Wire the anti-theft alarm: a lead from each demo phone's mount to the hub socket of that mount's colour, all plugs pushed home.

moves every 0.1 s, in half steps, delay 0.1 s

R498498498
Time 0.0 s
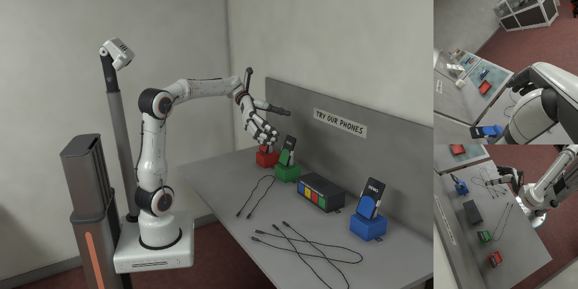C523 R555620581587538467457522412136t521485675i530648677m506649678r482650673l460647646e443586557

Ri499500500m500497500
Ri497500500m500473498r500485502l500497502
Ri494500500m501438479r501441491l502469509
Ri493500499m502424446r502417458l509424494
Rm503446440r503431425l510415454
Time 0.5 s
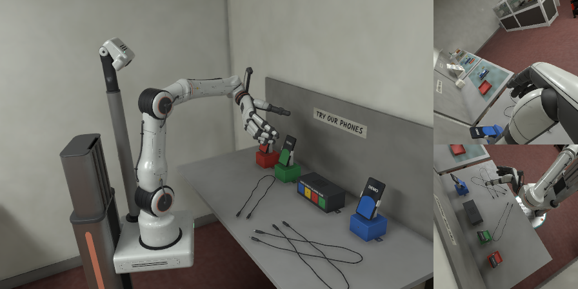C523 R555620581587538467457522412118t521484675i525648677m506599665r483606670l462625654e443586557

Rm502478458r502470436l506447436
Rm501496484l501488453
Rm500499491r501500492l500502479
Rm500500494r501500497
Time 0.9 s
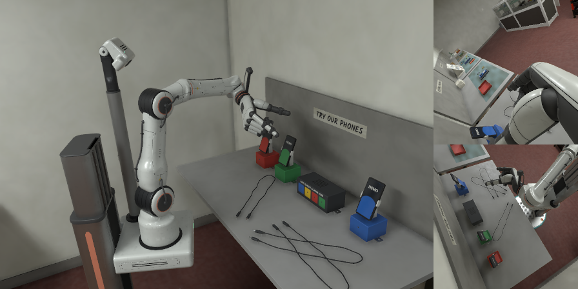C523 R555620581586538467457522412097t521484675i522643678m509562611r485557596l469555591e443586557

Rl501499496 B498504500
Rl501500498 B493515500
B486529500
B480542499
